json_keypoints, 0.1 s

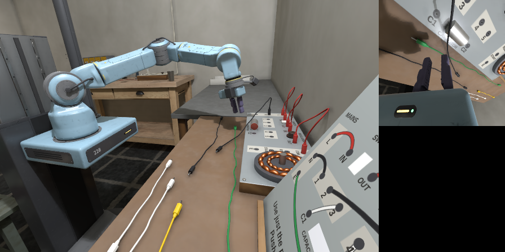R 652 220 97, 24 -4 -97, 78 -59 22, 21. Base. Camera 693 -494 304, -31 88 -35, 95 31 -7
{"arm": {"points": [623.6, 225.4, 213.1, 636.6, 232.1, 92.2, 668.4, 207.9, 101.2]}, "base": [0.0, 0.0, 0.000]}

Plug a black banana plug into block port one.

{"arm": {"points": [625.5, 205.2, 209.4, 626.0, 199.1, 87.8, 660.3, 178.2, 95.9]}, "base": [0.0, -0.1, 0.000]}
